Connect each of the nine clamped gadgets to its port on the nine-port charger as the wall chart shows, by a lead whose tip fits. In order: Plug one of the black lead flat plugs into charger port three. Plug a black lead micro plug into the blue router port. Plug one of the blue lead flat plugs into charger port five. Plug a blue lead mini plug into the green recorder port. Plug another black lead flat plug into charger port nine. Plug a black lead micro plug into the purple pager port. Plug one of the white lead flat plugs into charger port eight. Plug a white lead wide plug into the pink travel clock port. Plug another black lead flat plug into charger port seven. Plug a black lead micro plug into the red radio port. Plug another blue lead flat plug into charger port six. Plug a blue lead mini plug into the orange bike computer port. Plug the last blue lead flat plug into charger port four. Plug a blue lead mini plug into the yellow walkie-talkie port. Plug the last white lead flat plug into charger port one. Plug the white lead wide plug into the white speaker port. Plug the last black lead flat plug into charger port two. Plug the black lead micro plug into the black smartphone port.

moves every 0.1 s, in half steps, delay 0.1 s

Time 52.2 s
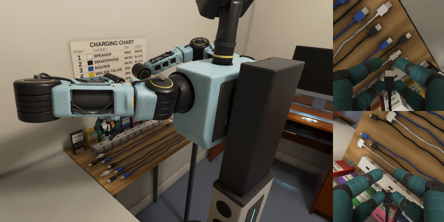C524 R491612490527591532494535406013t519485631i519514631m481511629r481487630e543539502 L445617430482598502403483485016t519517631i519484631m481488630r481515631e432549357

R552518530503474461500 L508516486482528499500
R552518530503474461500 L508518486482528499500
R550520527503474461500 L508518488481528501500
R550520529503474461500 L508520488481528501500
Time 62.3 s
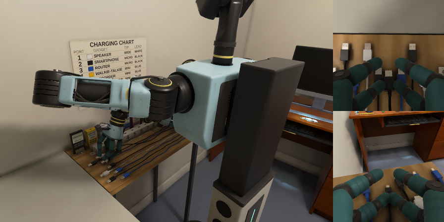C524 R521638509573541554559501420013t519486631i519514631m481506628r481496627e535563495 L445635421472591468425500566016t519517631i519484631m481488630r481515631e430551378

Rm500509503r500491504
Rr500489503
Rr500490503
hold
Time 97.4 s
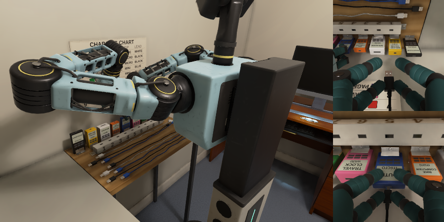C524 R455622489474592530433505426013t519486631i519515631m481510630r481487631e537546498 L443584442470591527433500426016t519517631i519484631m481488630r481515631e434541355

hold
R504500499
R505502497
R505502497
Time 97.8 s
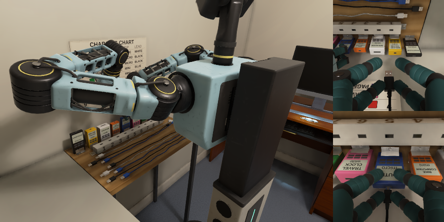C524 R455622489474592530433505426013t519486631i519515631m481510630r481487631e537546498 L443584442470591527433500426016t519517631i519484631m481488630r481515631e434541355

R507504496
hold
hold
hold
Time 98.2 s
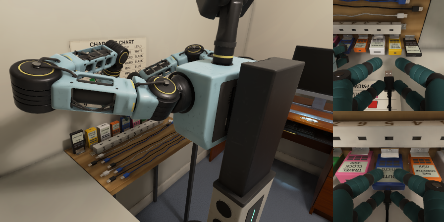C524 R455623489473592530433505426013t519486631i519515631m481510630r481487631e537546499 L443584442470591527433500426016t519517631i519484631m481488630r481515631e434541355

hold
R502500501
R500496500
hold
hold
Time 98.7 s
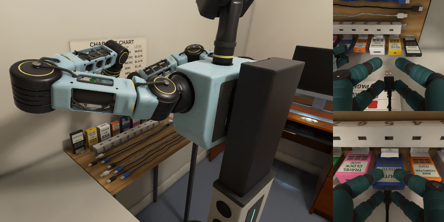C524 R455622489474592530433505426013t519486631i519515631m481510630r481487631e537546498 L443584442470591527433500426016t519517631i519484631m481488630r481515631e434541355

R502502499
R504506499
hold
hold
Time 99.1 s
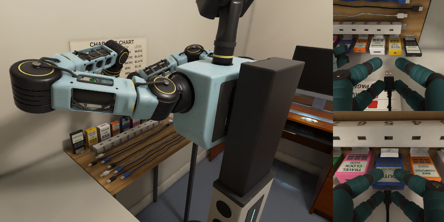C524 R455622488474592530433505426013t519486631i519515631m481510630r481487631e537546498 L443584442470591527433500426016t519517631i519484631m481488630r481515631e434541355

R502504501
hold
hold
R502506501
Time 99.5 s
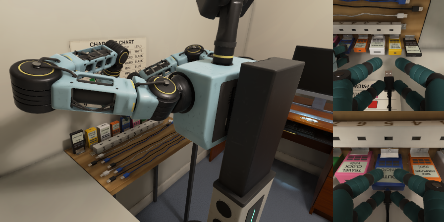C524 R455623488473592530433505426013t519486631i519515631m481510630r481487631e537546498 L443584442470591527433500426016t519517631i519484631m481488630r481515631e434541355

hold
hold
R502504501
hold
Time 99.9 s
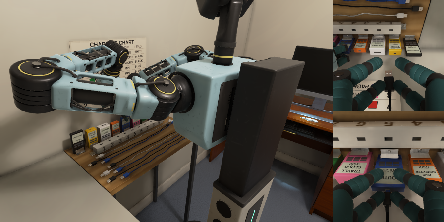C524 R455623488474592530433505426013t519486631i519515631m481510630r481487631e537547498 L443584442470591527433500426016t519517631i519484631m481488630r481515631e434541355

hold
hold
hold
hold
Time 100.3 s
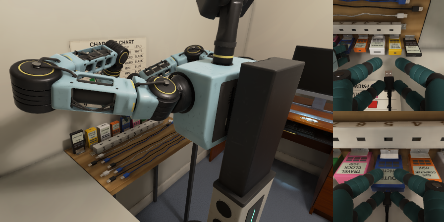C524 R455623488474592530433505426013t519486631i519515631m481510630r481487631e537547498 L443584442470591527433500426016t519517631i519484631m481488630r481515631e434541355

hold
hold
hold
R502506501
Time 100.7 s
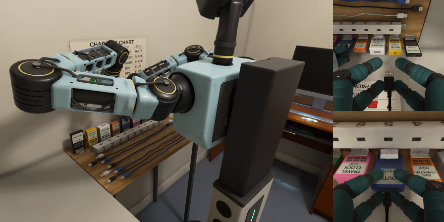C524 R455623488474592530433505426013t519486631i519515631m481510630r481487631e537547498 L443584442470591527433500426016t519517631i519484631m481488630r481515631e434541355

hold
hold
hold
R504502501
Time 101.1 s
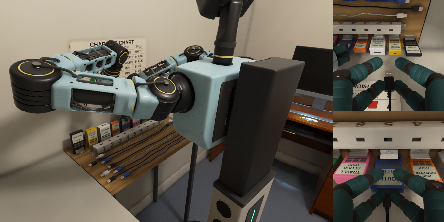C524 R455624488473592530433505426013t519486631i519515631m481510630r481487631e537547498 L443584442470591527433500426016t519517631i519484631m481488630r481515631e434541355

hold
hold
hold
hold
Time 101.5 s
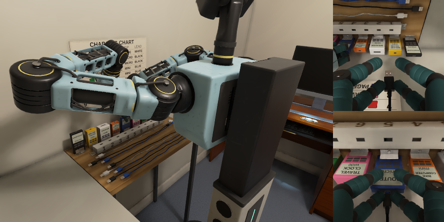C524 R455624488473592530433504426013t519486631i519515631m481510630r481487631e537547498 L443584442470591527433500426016t519517631i519484631m481488630r481515631e434541355

hold
hold
hold
hold
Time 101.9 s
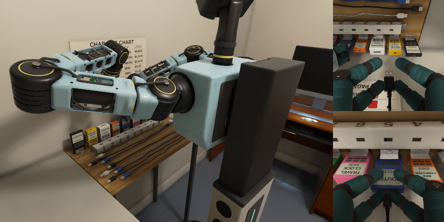C524 R455624488473592530433504426013t519486631i519515631m481510630r481487631e537547498 L443584442470591527433500426016t519517631i519484631m481488630r481515631e434541355

hold
R505502504500484500500
R507502506500474500500
R505502504500488500500
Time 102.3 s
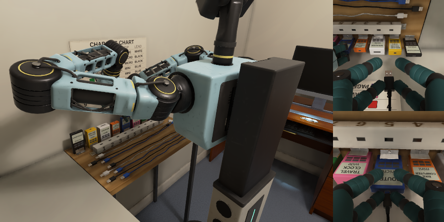C524 R455624489472592529436505423013t519486631i519515631m481510630r481487631e537547499 L443584442470591527433500426016t519517631i519484631m481488630r481515631e434541355

R502502499500514500500e491500489
R497502495500536500500
R495502494501540498500
R501502498499516498500
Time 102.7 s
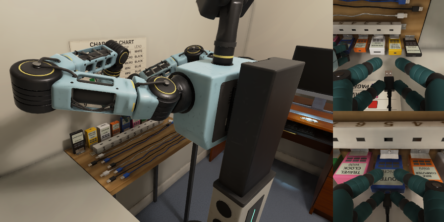C524 R455624488474592531431504428013t519486631i519515631m481510630r481487631e537547498 L443584442470591527433500426016t519517631i519484631m481488630r481515631e434541355

R506504502500486500500
R510504507500464500500
R510504507500460500500
R505504504498484499500
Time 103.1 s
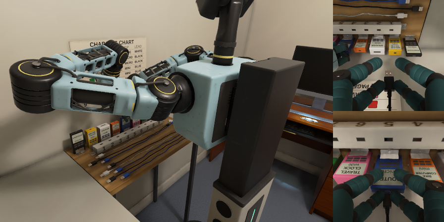C524 R455624489471592528438505422013t519486631i519515631m481510630r481487631e538547500 L443584442470591527433500426016t519517631i519484631m481488630r481515631e434541355

R501504498498514499500e491500489
R497504495498536499500
R497504495501540498500
R501506498501516498500
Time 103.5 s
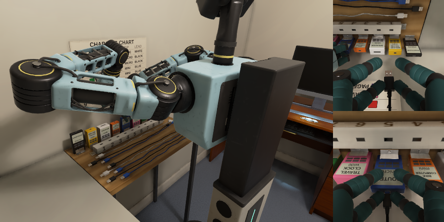C524 R455624488474592530431504428013t519486631i519515631m481510630r481486631e537547498 L443584442470591527433500426016t519517631i519484631m481488630r481515631e434541355

R506506502500488500500
R507506504500480500500
R507506504498486499500
hold
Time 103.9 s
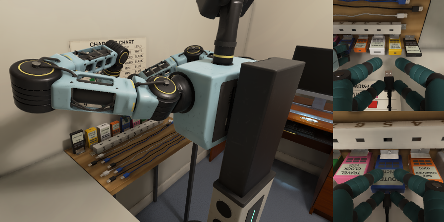C524 R455624488473591530432505427013t519486631i519515631m481510629r481486631e537547498 L443584442470591527433500426016t519517631i519484631m481488630r481515631e434541355

hold
hold
R510474495 L504510493494508500500
R518444487 L506522487487518501500
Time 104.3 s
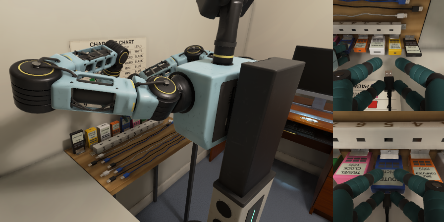C524 R456624488474592530433505426013t519486631i519515631m481510630r481486631e537547499 L443585442470592527433500426016t519517631i519484631m481488630r481515631e434541355

R532424476500494492500e515452506 L507530481482526499500
R544428469501488482500e511452499 L510530480482528499500
R553446469502480471500 L508530479482528499500
R557464475502476465500 L507530481482528499500
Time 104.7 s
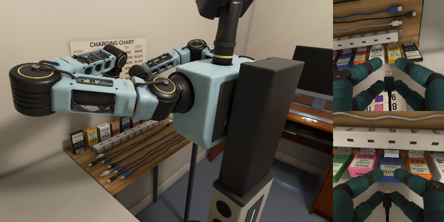C524 R461613484478593529437509423013t519486631i519515631m481510630r481486631e539540500 L444589439474594522423494437016t519517631i519484631m481488630r481515631e434542354

R560480488501474461500 L505532483482528499500
R563490499501474461500 L505532483482528499500
R564498510501474461500 L507530483482528499500
R564502516501472461500 L507530483482528499500
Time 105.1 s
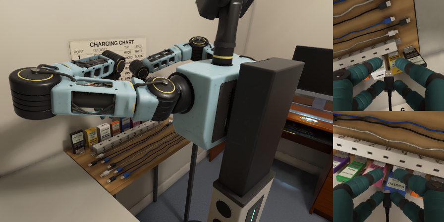C524 R472610483496596527455523414013t519486631i519515631m481510630r481486631e541537500 L444596435479597515412488454016t519517631i519484631m481488630r481515631e434544354

R564506523503472459500 L507530483482528499500
R562510524503472459500 L506532485482528499500
R559512525503474459500e500502500 L506532485482528499500
R559512527501474461500e496502499 L506532485481528501500
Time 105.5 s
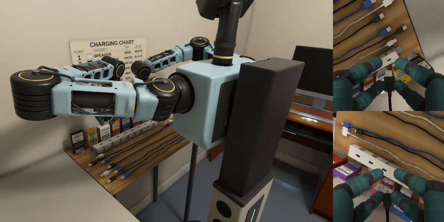C524 R482611486512595529474531409013t519486631i519515631m481510630r481486631e542537501 L445601432481598508406484469016t519517631i519484631m481488630r481515631e434545355

R558512529501474461500 L506532485481528501500
R556512531503474461500 L506532485482528499500
R554514530503474461500 L506530487482528499500
R554514530503474461500 L506532487482528499500
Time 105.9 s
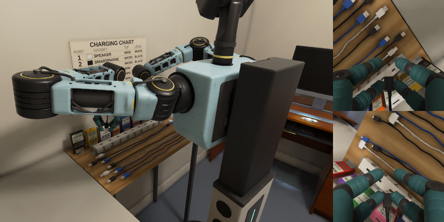C524 R491613491528590533496535406013t519486631i519515631m481510630r481486631e543538502 L446607430482598500402482487016t519517631i519484631m481488630r481515631e433546357

R552516530503474461500 L506532487482528499500
R551516531503472461500 L506532487484528499500e495500517
R549518531503472461500 L505532489484528499500e494498519
R550520529503474461500 L505532489482528499500
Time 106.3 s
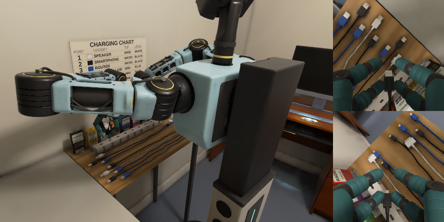C524 R500616497542581540520534408013t519486631i519515631m481510630r481486631e542540502 L446613427482598493402483506016t519517631i519484631m481488630r481515631e432547360

R550522529503474461500 L505532491482528499500
R548524528501474461500 L505532491482528499500
R546526528501474461500 L505534491482528499500
R545530525502474463500 L505534491482528499500
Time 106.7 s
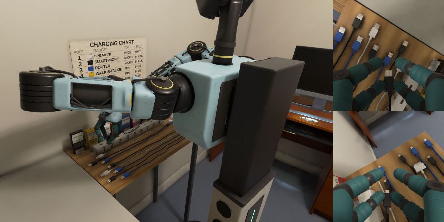C524 R509620502553570548542528413013t519486631i519515631m481510630r481486631e541543502 L446619426481597485404485525016t519517631i519484631m481488630r481515631e431547364

R545532525502472463500e486522490 L505534491482528499500
R543536525502472463500e483526487 L506534493484528499500
R539540522502474463500e482530484 L504534495484528499500
R536544521502474463500 L504534495484528499500
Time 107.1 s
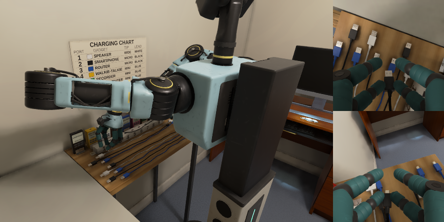C524 R516625507559556558560517422013t519486631i519515631m481510630r481486631e539547501 L447625424479595477410490542016t519517631i519484631m481488630r481515631e430548369

R530550517502474463500 L503536497482528499500
R527554516502474465500 L503536497482528499500
R522562511500482477500 L502536501482528499500
R519564507 L500534500484528499500e500506542
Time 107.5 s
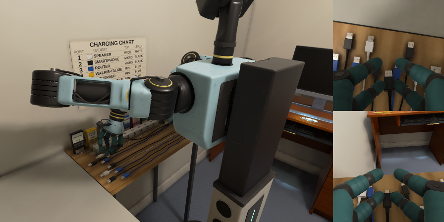C524 R522635511560541568574501433013t519486631i519515631m481510630r481486631e535557497 L446632423474592470420497559016t519517631i519484631m481488630r481515631e430550378

R512548503 L493522490e500498515
R508524502500498500500 L484510477496510501500e500498485
L479500471
L484498475
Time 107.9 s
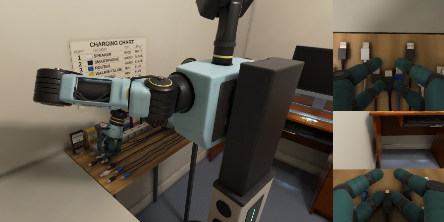C524 R523642511560540569575500434013t519486631i519515631m481510630r481486631e535561496 L444635421472590468425500566016t519517631i519484631m481488630r481515631e430550379

hold
hold
L511498512
L519498520
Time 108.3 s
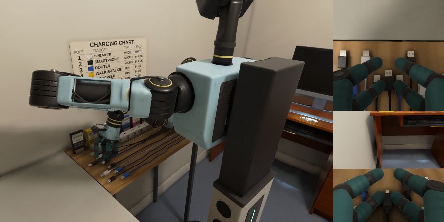C524 R523642511560541569576500435013t519486631i519515631m481510630r481486631e535561496 L443635419472591468425500566016t519517631i519484631m481488630r481515631e430550375

L518500518
hold
hold
hold
